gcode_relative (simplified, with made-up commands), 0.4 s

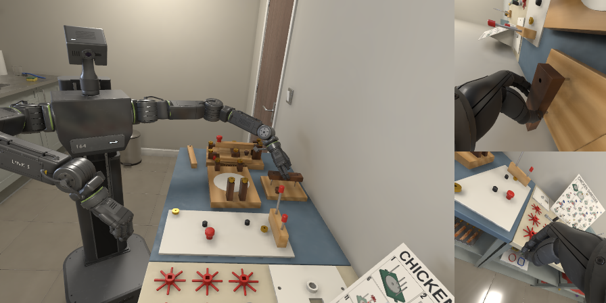R 598 -23 962, 0 0 -100, 65 76 0, 0, tips 12 36 103, 20 42 105, 5 43 105, -9 35 51, -18 34 46. L 509 683 943, 28 50 -82, -86 51 1, 38, tips 13 -13 104, 19 -64 105, 5 -64 106, -9 -36 47, -18 -35 43. Base. Camera 1171 -116 1469, -74 53 -41, 54 83 10

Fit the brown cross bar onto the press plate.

T2 G91 G1 X-0.3 Y0.3 Z-4.1 A-0.1 B0.4 C-0.3 S23.8
